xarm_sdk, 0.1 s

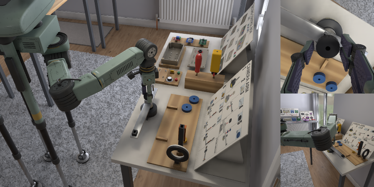R 661 -85 108, 0 0 -100, -31 95 0, 50. Base. Camera 810 -1052 975, -14 74 -66, 99 14 -5
arm.set_servo_cartesian([660.5, -84.6, 107.9, -179.8, -0.1, -162.2])
arm.set_gripper_position(354)
base.move(0.0, 0.0, 0.0)

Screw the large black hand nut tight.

arm.set_servo_cartesian([660.4, -84.4, 107.7, -179.8, -0.1, -162.2])
arm.set_gripper_position(256)
base.move(0.1, 0.0, 0.0)
